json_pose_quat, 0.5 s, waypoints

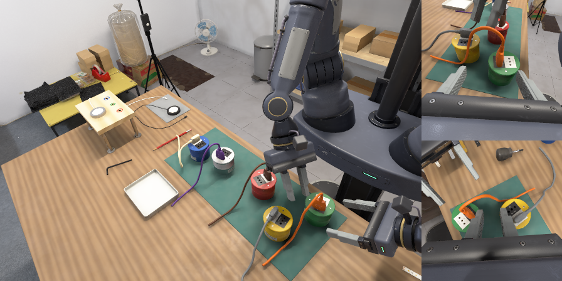R 409 -31 130, 25 51 -82, 90 -45 -1, 28. L 375 72 89, 10 -87 -48, -99 -11 0, 88. Camera 800 153 709, -45 -58 -68, -72 69 -11
{"right": {"position": [0.409, -0.031, 0.130], "rotation": [0.159, -0.813, -0.502, -0.250], "gripper": 0.028}, "left": {"position": [0.375, 0.072, 0.089], "rotation": [0.342, 0.640, -0.573, 0.381], "gripper": 0.088}}

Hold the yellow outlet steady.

{"right": {"position": [0.434, -0.047, 0.132], "rotation": [0.069, -0.922, -0.328, -0.191], "gripper": 0.040}, "left": {"position": [0.414, 0.060, 0.098], "rotation": [0.381, 0.605, -0.576, 0.397]}}
